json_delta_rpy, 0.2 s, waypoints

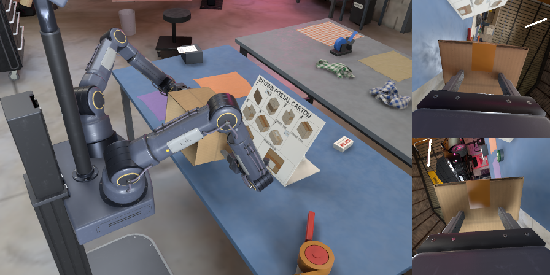R 476 -139 185, 2 100 -1, -15 0 -99, 80. L 478 152 185, 1 -100 0, 15 0 99, 80. Base. Camera -169 -1072 1083, 41 68 -61, 86 -51 1

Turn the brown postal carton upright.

{"right": {"position": {"x": -0.9, "y": 15.2, "z": -6.6}, "rotation": {"roll": -0.5, "pitch": 8.4, "yaw": -1.5}}, "left": {"position": {"x": -0.3, "y": 2.1, "z": -6.7}, "rotation": {"roll": 0.4, "pitch": 8.5, "yaw": 1.0}}, "base": {"forward": 0.1, "left": 0.0, "turn_left": 0.0}}
